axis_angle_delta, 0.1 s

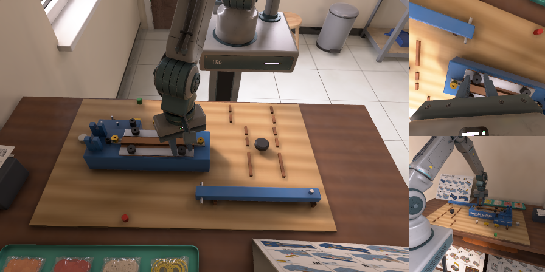R 570 -170 96, 0 0 -100, 38 -93 0, 30. Base. Camera 978 -125 646, -63 2 -77, 0 100 3

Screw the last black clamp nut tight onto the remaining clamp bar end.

position: 0.0 0.0 0.1; rotation: 0.00 0.00 1.00 28.0
